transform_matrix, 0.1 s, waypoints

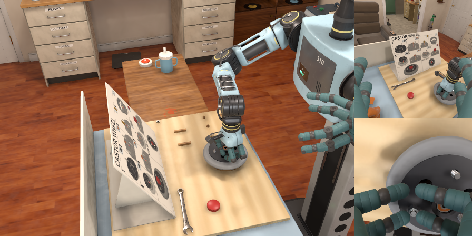R 396 38 61, 0 0 -100, 22 -97 0, 5, tips 19 -11 109, 19 10 109, -19 11 109, -19 -11 109. L 334 346 445, 78 -56 -28, -55 -83 11, 112, tips 19 66 131, 19 -66 131, -19 -66 131, -19 66 131. Base. Camera 721 883 942, -14 -78 -62, -98 21 -4
right matrix: 0.975 0.222 -0.003 0.396 0.222 -0.975 0.004 0.038 -0.002 -0.004 -1.000 0.061; gripper: 0.005; thumb: 0.019 -0.011 0.109; index: 0.019 0.010 0.109; middle: -0.019 0.011 0.109; ring: -0.019 -0.011 0.109
left matrix: 0.289 -0.549 0.784 0.334 -0.065 -0.829 -0.556 0.346 0.955 0.109 -0.275 0.445; gripper: 0.112; thumb: 0.019 0.066 0.131; index: 0.019 -0.066 0.131; middle: -0.019 -0.066 0.131; ring: -0.019 0.066 0.131
base: 0.000 0.000 0.000

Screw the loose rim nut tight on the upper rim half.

right matrix: 0.389 0.921 -0.005 0.384 0.921 -0.389 0.002 0.051 0.000 -0.005 -1.000 0.066; gripper: 0.013; thumb: 0.019 -0.014 0.109; index: 0.019 0.014 0.109; middle: -0.019 0.014 0.109; ring: -0.019 -0.015 0.109
left matrix: 0.288 -0.549 0.785 0.334 -0.066 -0.829 -0.555 0.346 0.955 0.108 -0.275 0.445
base: 0.000 0.000 0.001
